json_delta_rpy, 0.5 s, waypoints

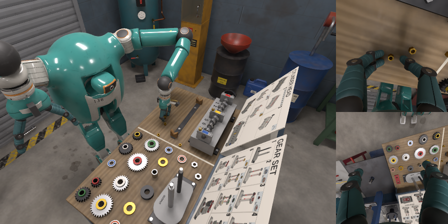R 418 -319 1205, 0 0 -100, 0 100 0, 126, tips 0 -75 146, 12 74 147, -12 74 147. L 360 216 840, 0 1 -100, 39 -92 -1, 34, tips 0 26 146, 12 -25 147, -12 -25 147. Base. Camera 901 -341 1629, -49 53 -70, 73 69 1

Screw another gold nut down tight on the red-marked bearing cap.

{"right": {"position": {"x": 0.1, "y": 0.2, "z": -0.3}, "rotation": {"roll": -0.2, "pitch": 0.0, "yaw": 0.0}}, "left": {"position": {"x": 1.1, "y": 0.4, "z": -5.1}, "rotation": {"roll": 0.0, "pitch": -0.2, "yaw": -0.8}, "grip": 0.22, "thumb": {"thumb_x": 0.0, "thumb_y": -4.5, "thumb_z": -0.4}, "index": {"index_x": 0.0, "index_y": 3.9, "index_z": 0.0}, "middle": {"middle_x": 0.0, "middle_y": 3.8, "middle_z": -0.1}}, "base": {"forward": 0.1, "left": -0.1, "turn_left": 0.0}}
